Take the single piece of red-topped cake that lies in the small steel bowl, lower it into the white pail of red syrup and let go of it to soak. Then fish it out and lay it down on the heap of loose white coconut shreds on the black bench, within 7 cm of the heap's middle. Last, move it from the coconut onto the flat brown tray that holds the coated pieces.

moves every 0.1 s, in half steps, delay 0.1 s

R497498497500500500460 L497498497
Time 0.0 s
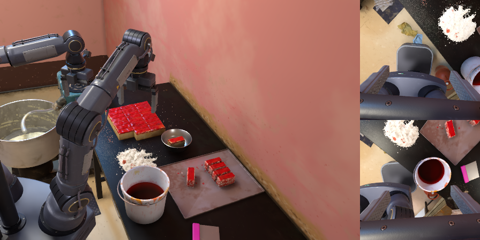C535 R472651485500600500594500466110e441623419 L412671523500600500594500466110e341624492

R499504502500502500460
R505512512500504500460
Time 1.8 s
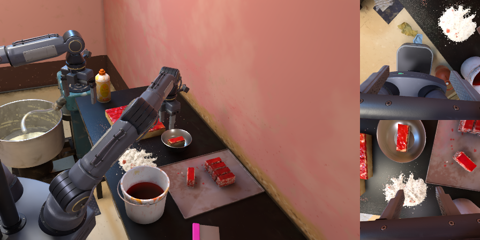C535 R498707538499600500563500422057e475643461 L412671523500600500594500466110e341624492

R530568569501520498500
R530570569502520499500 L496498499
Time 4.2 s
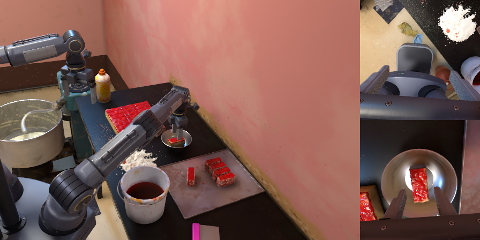C535 R510742563500600500543500409050e479674491 L412671523500600500594500466110e341624492

R496544499e508524500
R498528499501500498497
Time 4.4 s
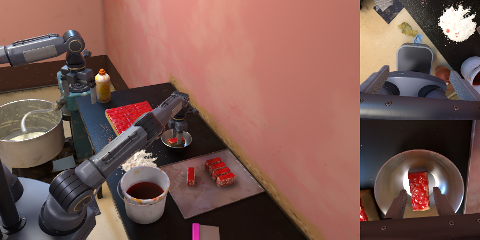C535 R510749563500600500543500410047e480677491 L412671523500600500594500466110e341624492

R499514498
R499502498502500501497
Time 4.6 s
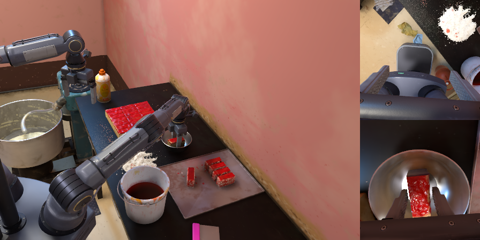C535 R510752563500600500543500410044e481679491 L412671523500600500594500466110e341623492

hold
R496496499500500500497
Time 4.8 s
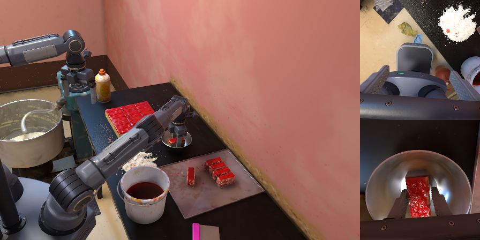C535 R510753562500600500543500410041e481679491 L412671523500600500594500466110e341623492

hold
R496498499500500500497
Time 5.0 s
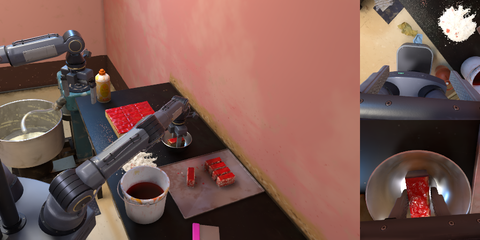C535 R510753562500600501543501410038e481679491 L412671523500600500594500466110e341623492

hold
R499498498500500500497
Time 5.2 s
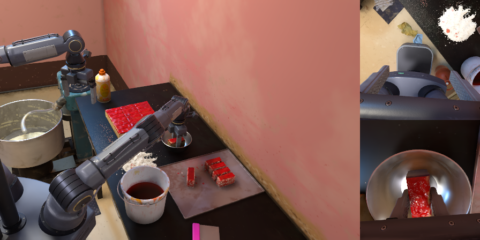C535 R510753563500600500543501410035e481679491 L412671523500600500594500466110e341623492

hold
hold
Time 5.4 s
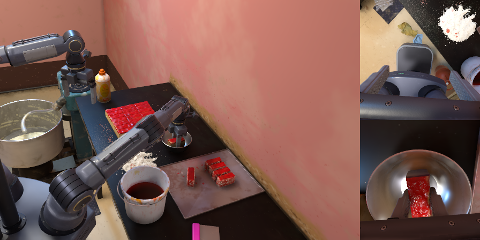C535 R510753563500600500543501410032e481679491 L412671523500600500594500466110e341623492

R498486499
R496470499
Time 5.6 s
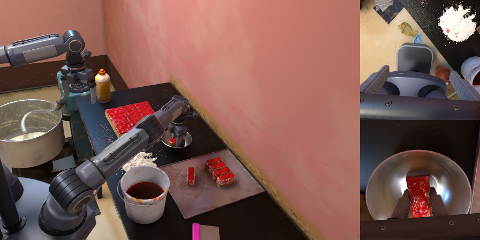C535 R510753562500600500543501410032e481679491 L412671523500600500594500466110e341623492

R496444499
R497424495
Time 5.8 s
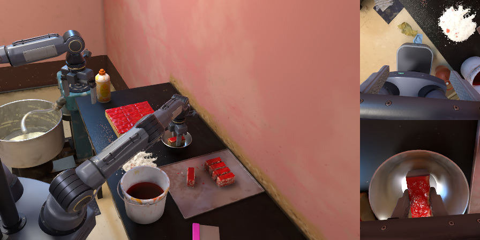C535 R510750563499600500543501410032e481678491 L412671523500600500594500466110e341623492

R494412484
R488408469499500498500
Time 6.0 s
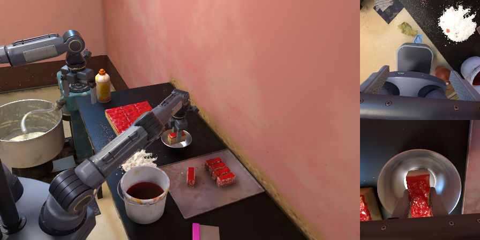C535 R510742562500600500543501410032e480674490 L412671523500600500594500466110e341623492

R480418446
R475438426
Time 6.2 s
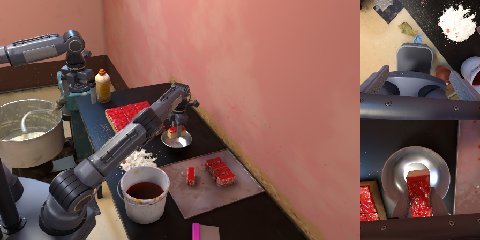C535 R509732559500600500543500410032e479667487 L412671523500600500594500466110e341623492

R473454413e509430411
R470466408499500502500
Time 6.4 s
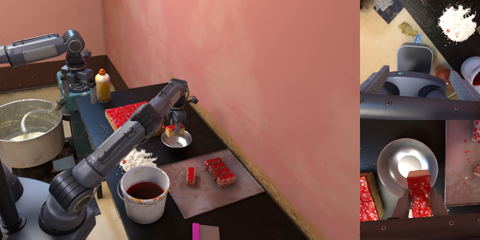C535 R507725552501600500543500410032e479658478 L412671523500600500594500466110e341623492

R468470408
R468470408
